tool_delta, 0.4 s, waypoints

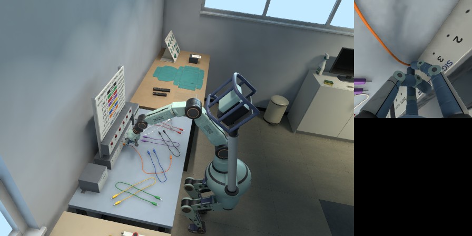R -235 1188 1197, -42 90 8, -89 -43 15, 12, tips 0 27 105, 8 -2 145, -7 -2 145. Base. Camera 1236, 6 61 79, 100 -10 0

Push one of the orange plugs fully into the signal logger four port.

R500507504499500500511t500500501i500512502m500513503 B500500500
